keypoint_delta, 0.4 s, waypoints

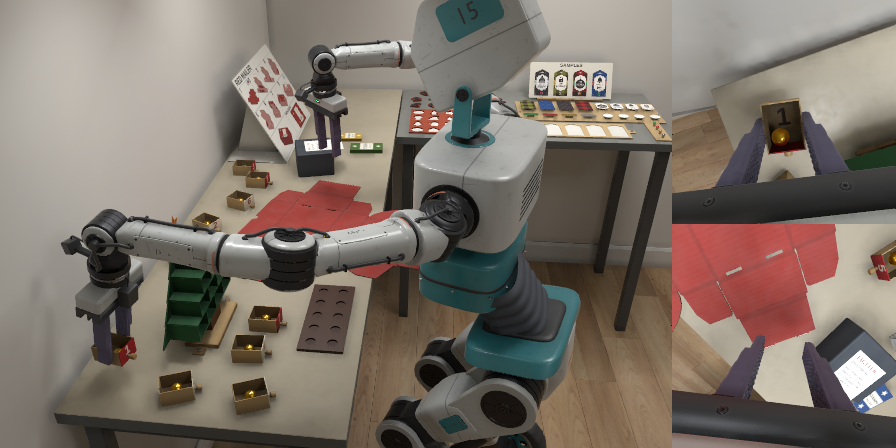R -38 715 1641, 4 99 12, -63 -6 77, 50. L -430 778 903, -17 98 6, 32 0 95, 46. Base. Camera 1649, -1 50 86, 100 3 0

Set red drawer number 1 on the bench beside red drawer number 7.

R474557464482497465500506478 L553395516499500494506500501
